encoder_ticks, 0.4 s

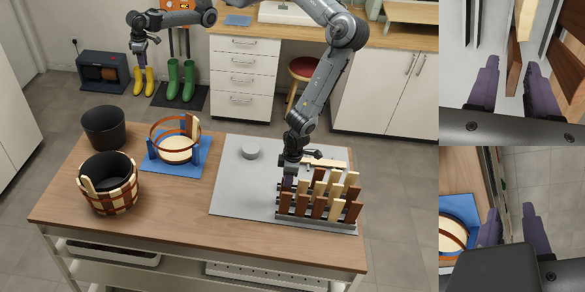R joints -18 -1 3 124 0 -106 43, 320 -260 280, 0 0 -100, -72 -70 0, 25. L joints 56 79 -119 87 -27 -4 48, 236 568 147, 0 0 -100, 77 64 0, 30. Torso joints 756. Base. Camera 996 1061 1155, -47 -55 -69, -76 65 1
1843,2040,2077,3462,2048,838,2539,25,2688,2950,689,3042,1739,2005,2590,30,756,0,0,2048

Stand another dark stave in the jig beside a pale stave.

1843,2040,2077,3462,2048,838,2539,25,2689,2950,689,3042,1739,2005,2590,9,756,0,0,2048
